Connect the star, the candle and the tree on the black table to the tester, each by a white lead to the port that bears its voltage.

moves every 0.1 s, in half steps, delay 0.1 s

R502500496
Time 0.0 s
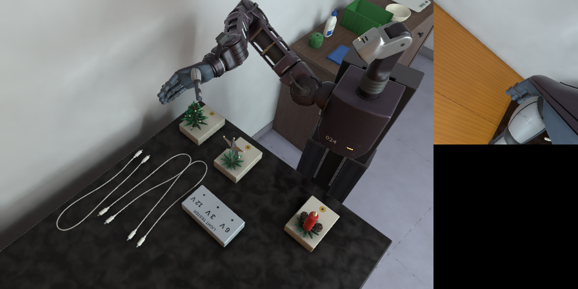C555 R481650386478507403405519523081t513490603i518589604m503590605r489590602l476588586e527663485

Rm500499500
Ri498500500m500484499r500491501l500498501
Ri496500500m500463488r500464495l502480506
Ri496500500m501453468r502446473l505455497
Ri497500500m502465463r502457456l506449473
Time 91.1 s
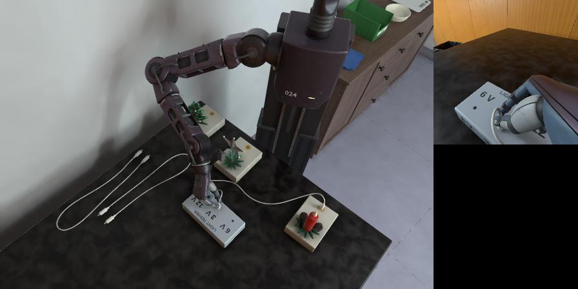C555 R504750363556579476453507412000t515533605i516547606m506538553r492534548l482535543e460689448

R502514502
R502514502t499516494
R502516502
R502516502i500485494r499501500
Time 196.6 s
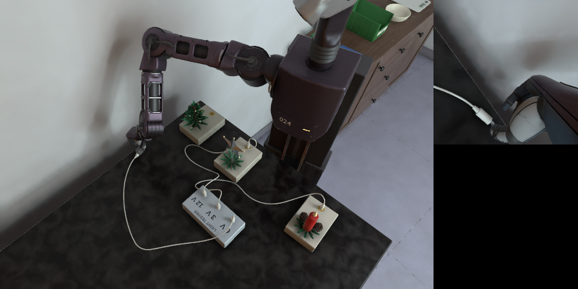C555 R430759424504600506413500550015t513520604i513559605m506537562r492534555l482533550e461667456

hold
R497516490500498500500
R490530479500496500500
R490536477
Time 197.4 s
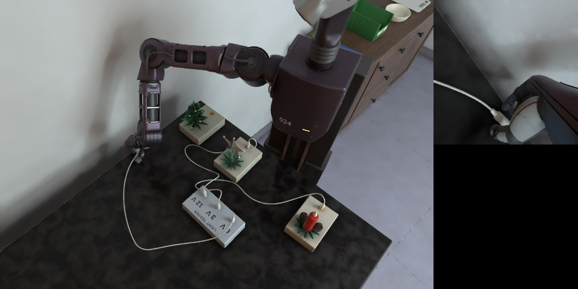C555 R428766420503600506413500549015t513520604i513559605m506537562r492534555l482533550e459671450

hold
Rt500504500i500495500
hold
Rt500504500i500495500
Rt499504500i500494500
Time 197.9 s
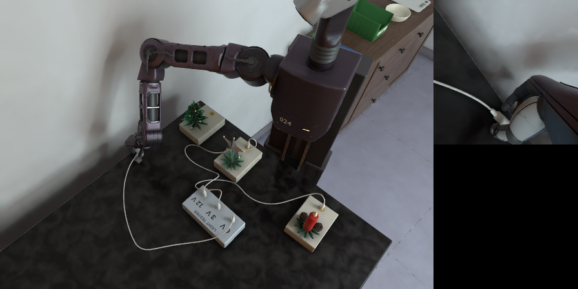C555 R428766421503600506413500549012t513523604i513557606m506537562r492534555l482533550e459671450

Ri500493499
Rt500503500i501492499
Rt500504500i501492499
Rt500504500
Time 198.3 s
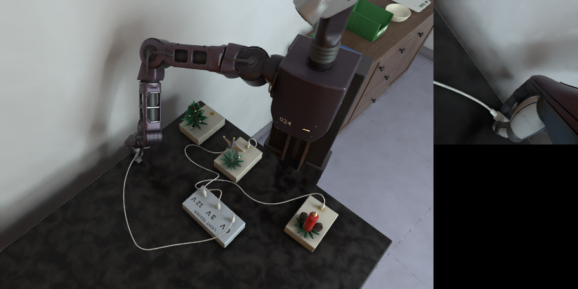C555 R428766421503600506413500549006t513527604i513553606m506537562r492534555l482533550e459671450

Rt500504500i501493500
Rt500501500i501495500
Rt500504499i501493498l500500499
Rt501508497i502489495m500500497r500500497l500500498
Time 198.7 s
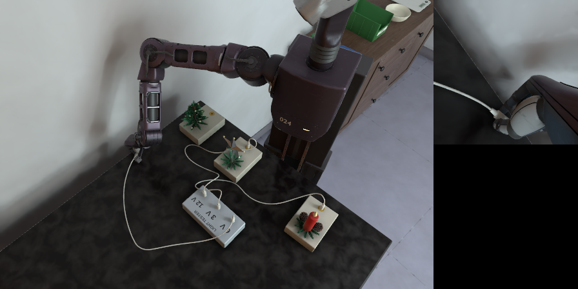C555 R428766421503600506413500549003t513529605i513551607m506537562r492534555l482533550e459671450

R502502496500498498500t501510497i502487495l501500498
R499486492502492498500t501511496i502487495l501500498
R494470483506484497500i502488496m500500497r500500498l501500498
R488460475510476497500r500500498l500500498
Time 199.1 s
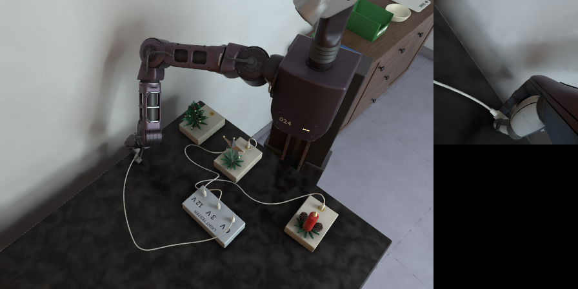C555 R427764420504600507411500546001t513529604i513549605m506537559r492534553l483533548e459670451

R485462468513468495500m500500497r500500498l500500498
R485466464513464495500
R485472462512464497500m500500497r500500498l500500498
R487476463510464497500
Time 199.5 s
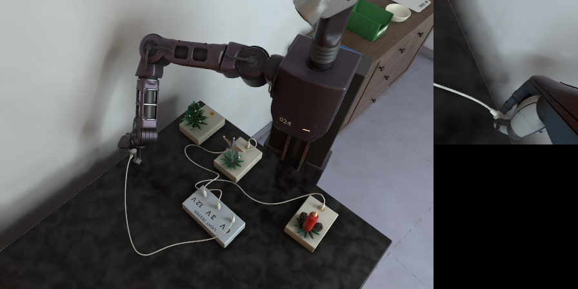C555 R424757413504598517402500522001t513529604i513549605m506537556r492534550l482533545e459669450

R491478463510462499500
R493480463510462499500m500501498r500501498l500501499
R497484464510462499500
R499486464508464501500
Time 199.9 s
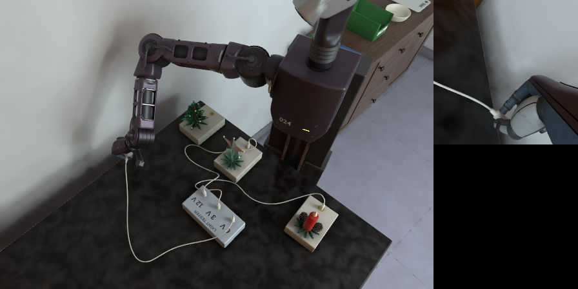C555 R422753407500597524400500499002t513529604i513549605m506538553r492534548l482534544e458669449

R501488464506462501500
R503488464506462501500
R505490466504462500500r499501499l500501499
R507492467502462502500
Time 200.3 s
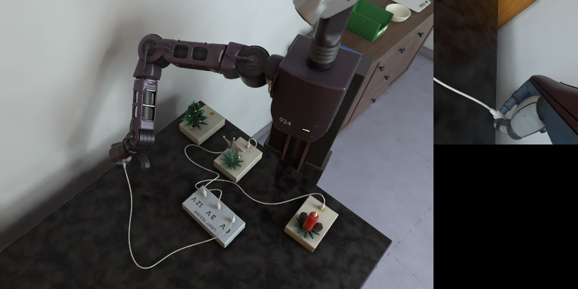C555 R421751399492596528405501470002t513529604i513549605m506538553r492535547l482535543e458669449

R511496469502462500500
R513498469500462500500
R513500469498462500500
R515504471496460500500
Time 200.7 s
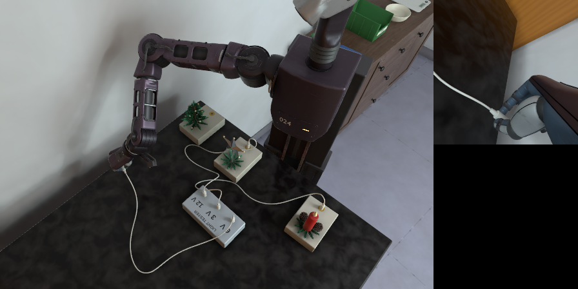C555 R423750394485595526414501448002t513529604i513549605m506538553r491536547l482535543e458668450

R517506471496462498500
R519510474494462495500
R519512474493462493500
R518518478493464491500
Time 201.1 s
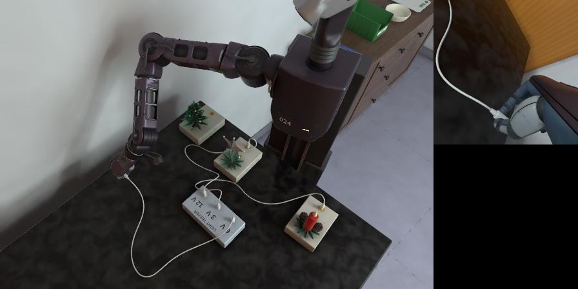C555 R425752388481597518432501427002t513529604i513549605m506538553r491536547l482535543e459668450

R516522479493464491500
R516528479491466489500
R516530481491468487500
R513532485493472485500
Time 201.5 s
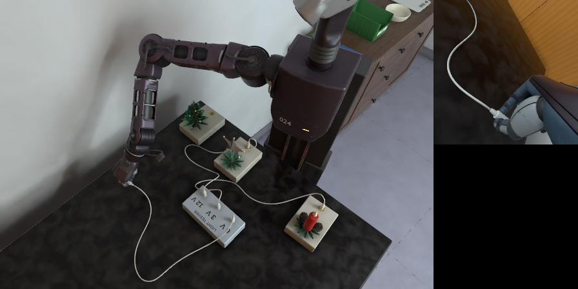C555 R429758383486599507454500411002t513529604i513549605m506538553r491536547l482535543e458670449

R509534489493476487500
R507534491495482489500
R505532494497488492500
R504520496
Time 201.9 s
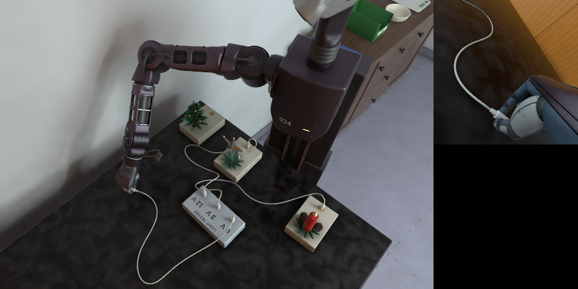C555 R430764381492600503466500406002t513529604i513549605m506538553r491536547l482535543e457673445

R502508498
R504500500500500500500
R504500500
hold
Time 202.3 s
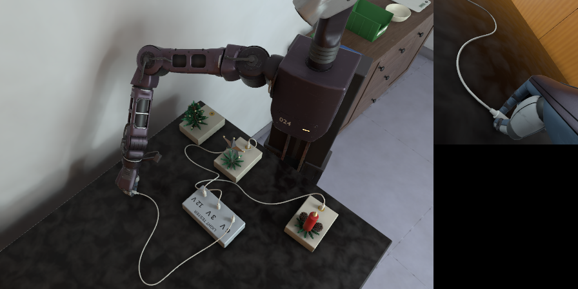C555 R430766381494600502468500405002t513529604i513549605m506538553r491536547l482535543e457673444

R504500498502500504500t502509497i501491497
R506502499505500514500t502508498i501493498
R508502499510500523500t502507498i501494498m500499501r500500501l501499501
R508504499511500529500t501506499i501495499m500499502r500500502l501499502
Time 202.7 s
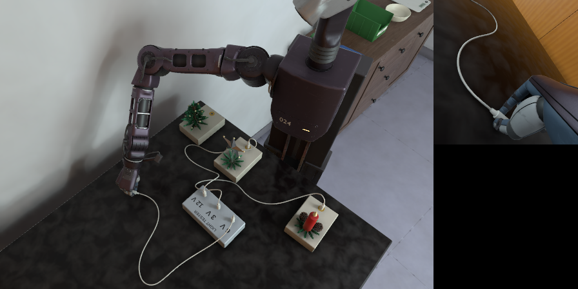C555 R431766381485599505468500405002t513529604i513549606m506538553r491536547l482535543e458675446

R506506497511500533500m500499503
R506506497511500535500t500505499r500499502l500500502
R506508499513500535500i500496499m500500502r500499502e499516486
R504508498513500535500m500500502l500499502
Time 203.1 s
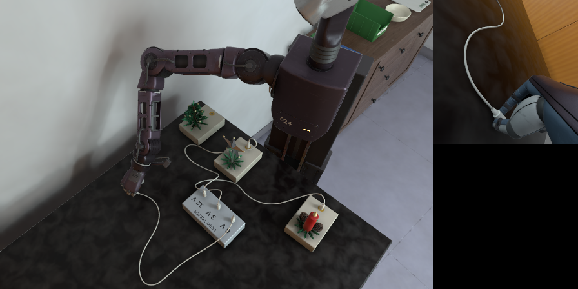C555 R431766381463592513468500405002t513529605i513549606m506537556r491535550l482534545e458678445

R504510496513500537500r500500502
R504510498513500537500t501505499
R506510499513500535500m499500501
R504512498513500533500
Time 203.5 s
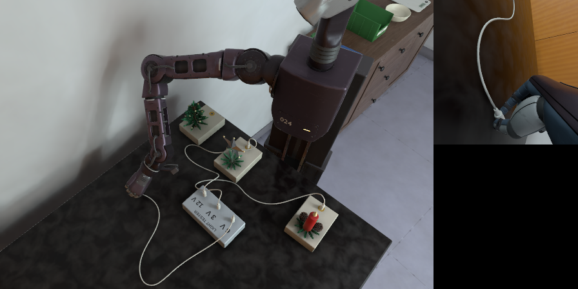C555 R431766380444580519468499405002t513529605i513549606m506537557r491535552l482533547e459683441

R504510498511500531500
R504510498511500529500m500500501
R502510498508500521500
R502508500505500511500
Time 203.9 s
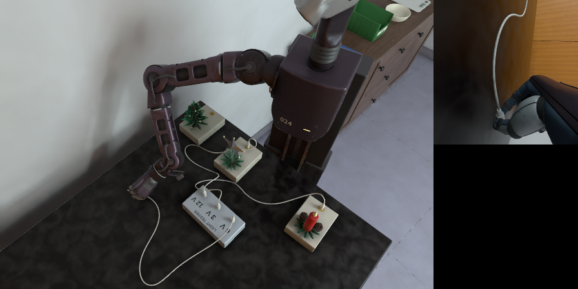C555 R432767380428565524468499405002t512528605i513549606m505537558r491535552l482533547e460689437

hold
hold
Rt502507498i501495499l501500501
Rt503512496i502491497m500500499r500500499l501500500
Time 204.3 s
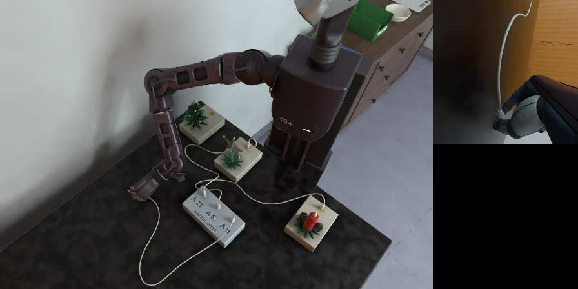C555 R432767380426563524468499405002t512529605i513549606m505537559r491535552l482533547e460690437

Rt503513495i502489496m500500497r500500498l501501498
R500500500t503513496i502488496
R500476500r500500498
R500448498500500498500m500500498r500501498l500500498
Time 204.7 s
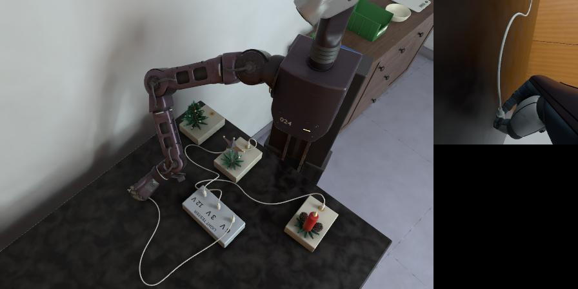C555 R431764380426563525468500405001t514530605i513550606m505537556r492535550l482534545e460689438

R509438487491502493500t501510497i502489497m500500498
R518446476479504488500
R523460466469506483500i502489496m500501498r500501498l500501499
R526472462466508481500
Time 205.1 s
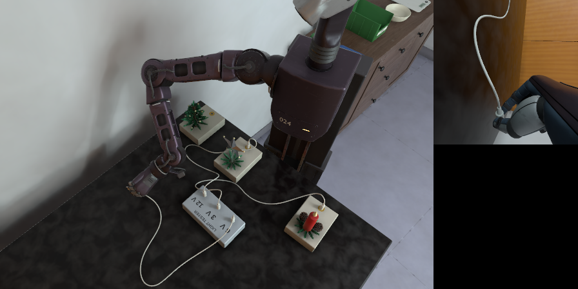C555 R434755376432571518465490407001t514530605i514550606m505537554r492536548l482534543e459683441

R526480462466510479500
R523482464468510479500
R523482464468510479500
R525482466468512479500
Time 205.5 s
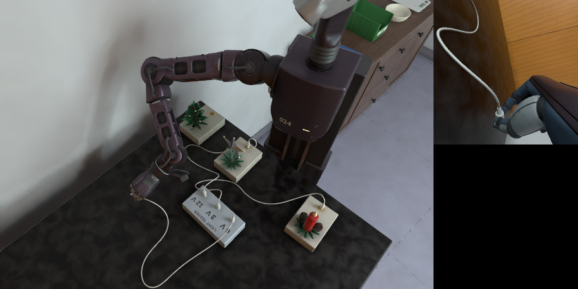C555 R439751368444583504456475414002t514530605i514550606m505538553r492536547l482535543e459683441

R523482466468512479500
R523482468470512477500e497494494
R521480468470514477500
R521480470470514477500
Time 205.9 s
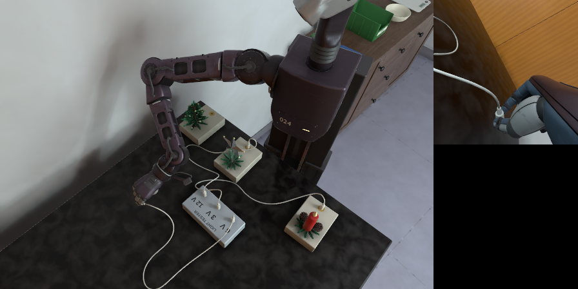C555 R444748361457590490444465425002t514530605i514550606m505538553r492536547l482535543e458683440

R521482472470514475500
R521480472472514475500
R521480474472514475500
R521480474472516475500
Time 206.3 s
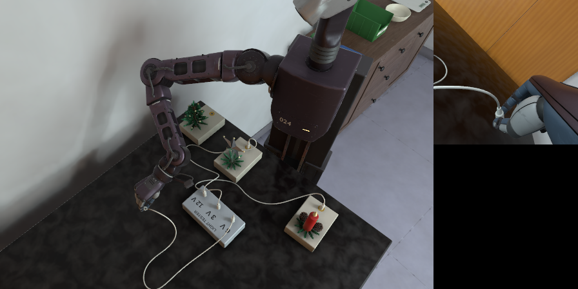C555 R448744354473592473429462441002t514530605i514550606m505538553r492536547l482535543e458683439

R518482476474514473500
R518482476475514472500
R518480476475514472500
R518480478475514472500
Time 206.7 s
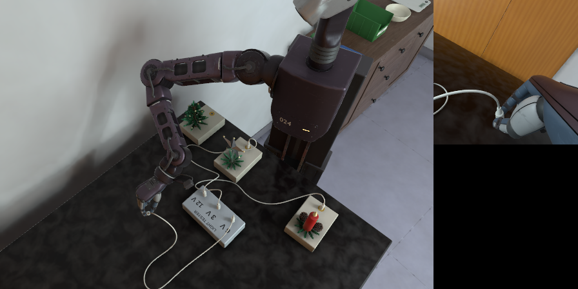C555 R452741350486591460418467453002t514530605i514550606m505538553r492536547l482535543e458684439

R518480478475512472500
R518480478475510472500t500511496i501488496
R518482478477510470500
R516482477477510470500
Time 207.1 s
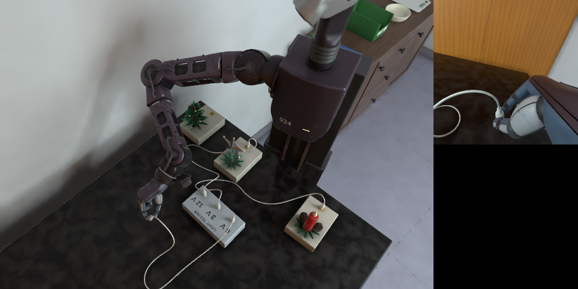C555 R455737345500584445409478465002t513530604i513550606m505538553r492536547l482535543e459685439

R516484479477508470500
R516486481477506470500
R516488483478506474500
R513490487480504476500e500496502
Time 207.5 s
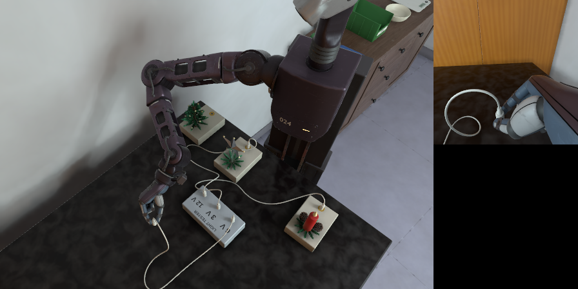C555 R458734341513572432404492473002t513530604i513550606m505538553r492536547l482535543e459685439

R511492489484504480500
R507494493489502485500
R507498495
R502498498498500498500
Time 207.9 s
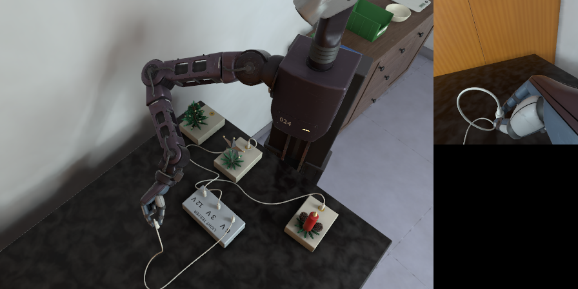C555 R460732339520565426403500475002t513530604i513550606m505538553r492536547l482535543e459685439

R502498498
hold
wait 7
B498501498
B493504490
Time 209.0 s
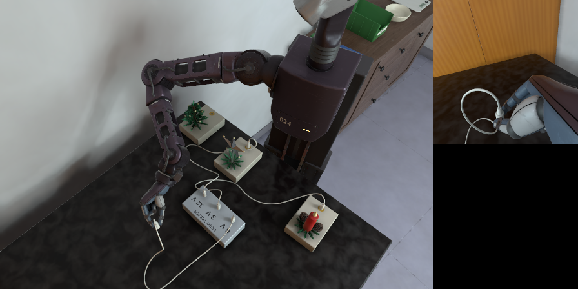C555 R460732339519565426403500475002t513530604i513550606m505538553r492536547l482535543e459685439

B483510477
B473517463
B463524451
B456529441
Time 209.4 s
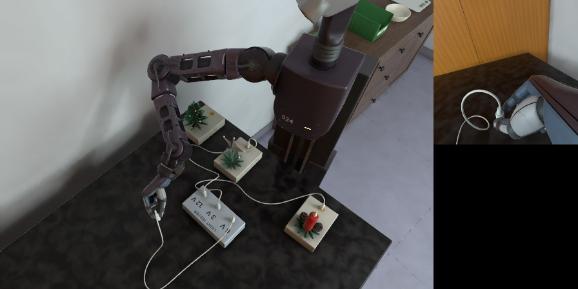C555 R461733352514565425402501482002t513530604i513550606m505538553r492536547l482535543e472685456

B450533432
B447536426
B445538423
B444539422
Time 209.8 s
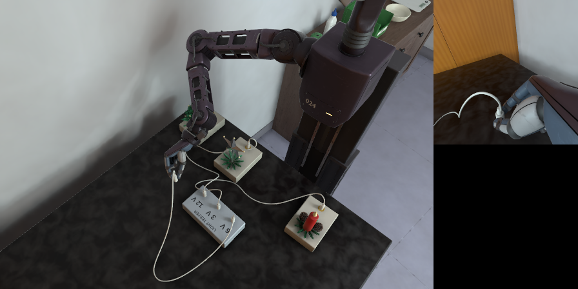C555 R474732387498564424400500502002t513530604i513550606m505538553r492536547l482535543e506685487

B445538425
B448536428
B454531436
B459527444
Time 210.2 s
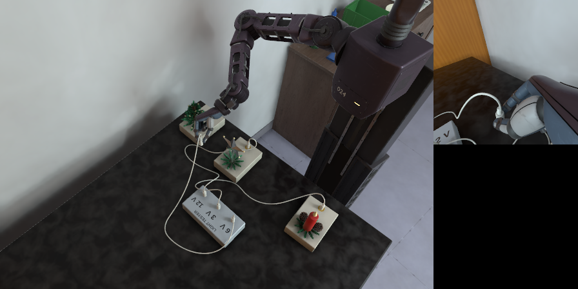C555 R499731423480564426403500526002t513530604i513550606m505538553r492536547l482535543e546685511

B467521456
B477515469
B487508482
hold
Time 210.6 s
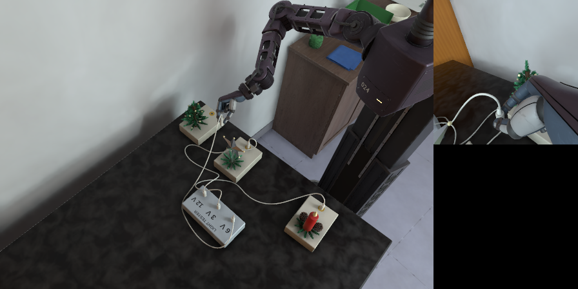C555 R510732436473564428406500535002t513530604i513550606m505538553r492536547l482535543e567685519

hold
hold
hold
hold
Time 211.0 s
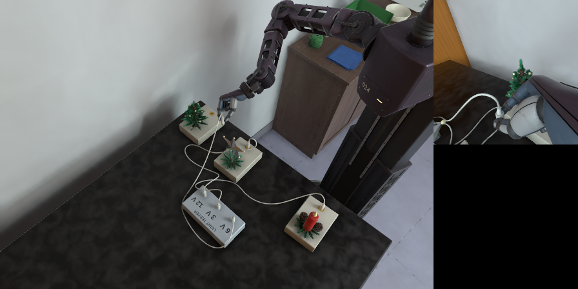C555 R509732437473565428407500535002t513530604i513550606m505538553r492536547l482535543e567685519

hold
hold
hold
hold
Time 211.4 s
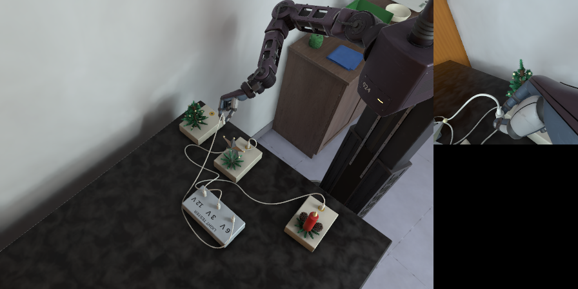C555 R510732436473565428407500535002t513530604i513550606m505538553r492536547l482535543e567685519

hold
R502502524500496500500
R501506550500492500500
R493514576502486500500
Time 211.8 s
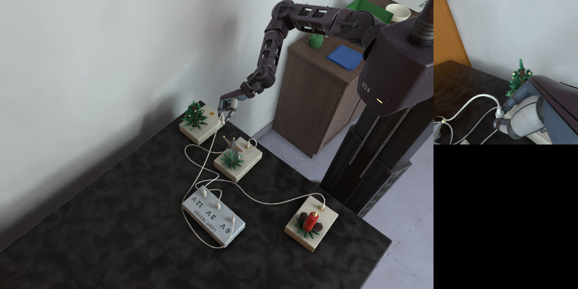C555 R509732439474565428406500534002t513530604i513550606m505538553r492536547l482535543e569682522

R482520587502480500500
R474524588502476500500
R472526584500476500500
R473526574502478500500
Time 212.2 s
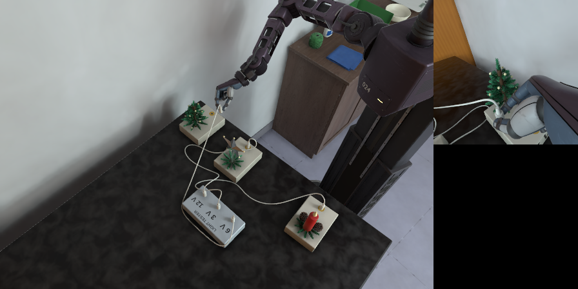C555 R505737459486565425402500518001t513530604i513550606m505538553r492536547l482535543e574675528

R476528562502482500500
R480528546502488500500i501492497
R487526533500494500500e512536497
R491514515500496500500t500499502i500500501m500499509r500498509l501498507e504518496
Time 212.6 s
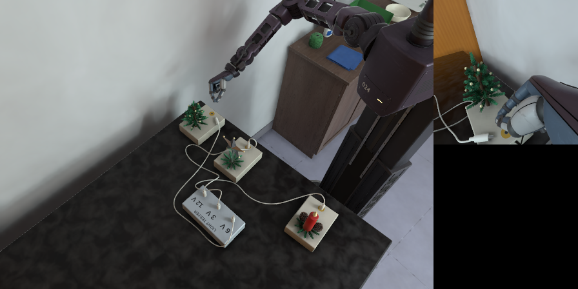C555 R501743469493566425400500509000t513535603i514543604m505538553r492536547l482535543e577681528

Ri500499501
Rt499501501m500499508
Rt500502499m500500503l500500502
Rt500507498i501493498m500500499r500500499l500500499
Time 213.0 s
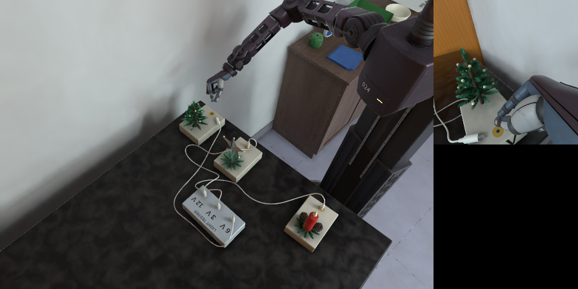C555 R500744470494566425400500508000t512534605i514544606m505536562r492534556l482533550e577682528

Rt501512496i502488495m500500497r500500497l500500498
Rt501505499i501495498
Rt501505499m500500498
R498494498506498505500t501501499i501499499
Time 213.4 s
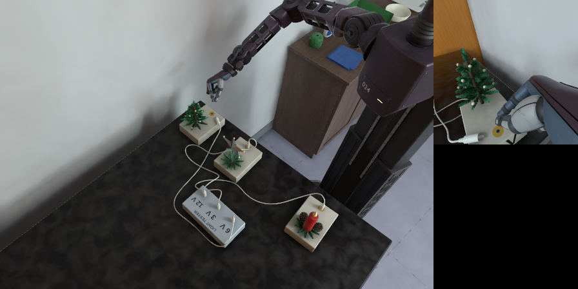C555 R500744470494566425400500508000t512535605i514543605m505537559r492534553l482533548e577682528

R496488498513494509500t500494500i499506501m500500501r500500501l500500501
R496488496521490514500t500488500i499513500m500500503r500500502
R497494494527488517500t500488500i498513500m500500503
R497500494531486517500i499508499l500500501
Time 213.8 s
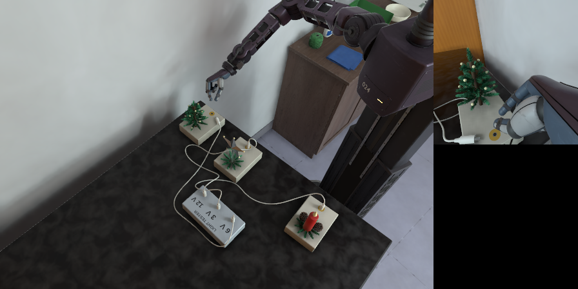C555 R500743470492574433400491502007t512525605i513554605m505537562r492534554l482533549e575678528

R499502494533484517500r500500501l500500501
R501502492533484517500i500501500
R505504490533484515500
R509506491533484515500
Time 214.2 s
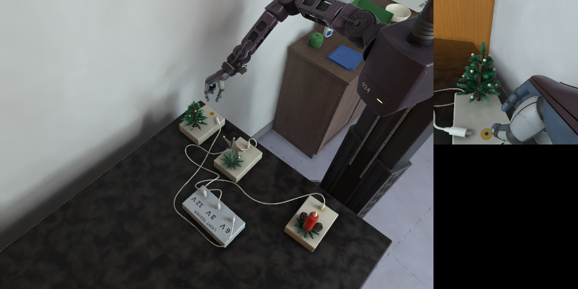C555 R499744469489587453403480486013t513522604i513557605m505537562r492534555l482533550e571672526

R509506491533484513500
R511506489535484513500
R511506487535486511500
R513506485535486511500
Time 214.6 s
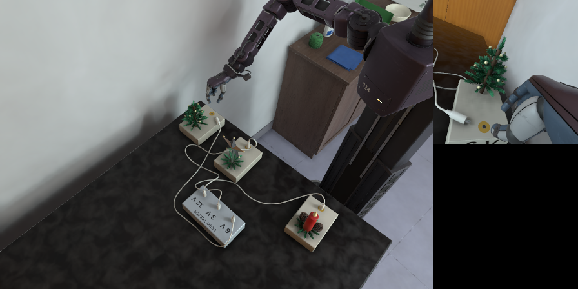C555 R501746468484595473407476471013t513522604i513557605m505537562r492534555l482533550e568669524

R513506485535486511500
R516506483537486512500
R516506481537488510500
R514504479537488508500
